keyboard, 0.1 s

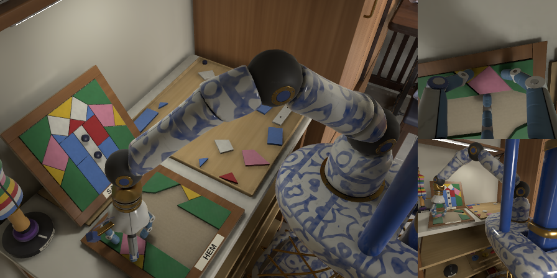R -190 814 424, -10 99 -10, -30 7 95, 57, tips 0 -36 147, 32 18 146, -32 18 147. Base. Camera 845, -1 73 68, 100 1 0

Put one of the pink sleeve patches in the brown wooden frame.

> r2 w1 i1 l1 x1
